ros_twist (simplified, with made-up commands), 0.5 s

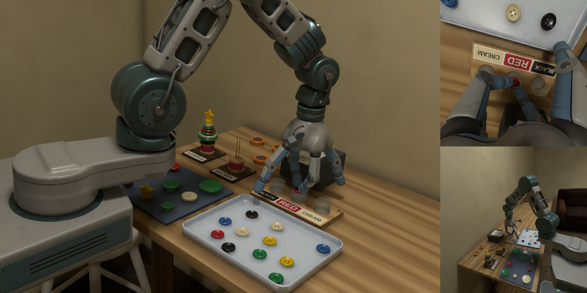R 554 -197 54, 0 0 -100, 48 88 0, 8, tips 0 -14 155, 100 0 154, 0 13 155, -101 0 154. Base. Camera -289 -740 560, 67 63 -40, 71 -70 6

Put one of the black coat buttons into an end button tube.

twist: {linear: {x: 0.000, y: 0.000, z: 0.000}, angular: {x: 0.00, y: 0.00, z: 0.00}}
gripper: {position: 0.030}
thumb: {thumb_x: 0.000, thumb_y: -0.041, thumb_z: 0.016}
index: {index_x: 0.033, index_y: 0.000, index_z: -0.026}
middle: {middle_x: 0.000, middle_y: 0.059, middle_z: 0.028}
ring: {ring_x: -0.026, ring_y: 0.000, ring_z: -0.022}
cmd_vel: {linear: {x: 0.000, y: 0.000}, angular: {z: 0.000}}
